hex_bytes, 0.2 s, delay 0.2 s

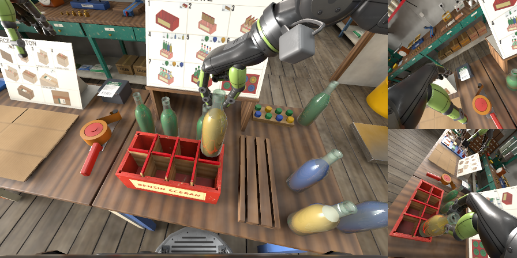R 53 244 273, 0 100 0, -92 0 39, 18, tips 15 29 124, 24 63 125, 7 62 125, -10 42 56, -22 42 51. L -386 184 424, 0 100 0, 1 0 -100, 96, tips 15 12 123, 21 -106 124, 4 -106 125, -13 -107 122, -28 -104 102. Base. Head 0 52. Camera 600, 0 79 62, 100 0 0

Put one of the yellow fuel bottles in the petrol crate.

7FE80E82A800800800F5A800800800800800800800800800800800800800800800800800800800800800000800800800800800800800800800800800800800800800800800800800800
